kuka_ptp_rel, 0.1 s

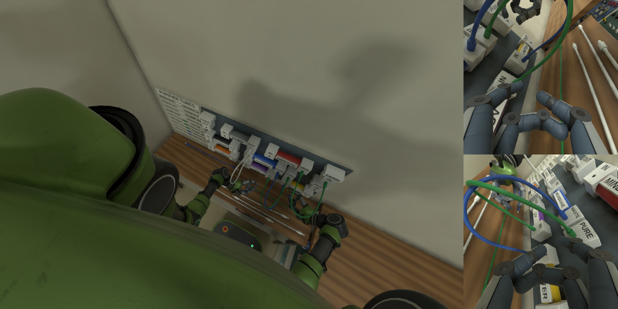R joints 20 -11 92 40 -96 -61, 428 -136 961, 50 82 -28, 58 -7 81, 0, tips 0 1 143, 12 33 147, -12 -20 99. L joints 6 -9 74 44 -78 -60, 408 55 869, 47 -83 -30, -63 -8 -77, 0, tips 0 1 142, 12 -35 147, -12 21 98. Torso joints 806. Base. Camera 89 32 1795, 43 24 -87, 49 -87 0

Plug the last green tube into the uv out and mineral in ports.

R: PTP_REL {A1 -0.94, A2 -0.93, A3 -0.02, A4 -1.74, A5 2.96, A6 3.84}
L: PTP_REL {A1 -0.59, A2 -2.42, A3 2.16, A4 -1.06, A5 2.70, A6 3.76}
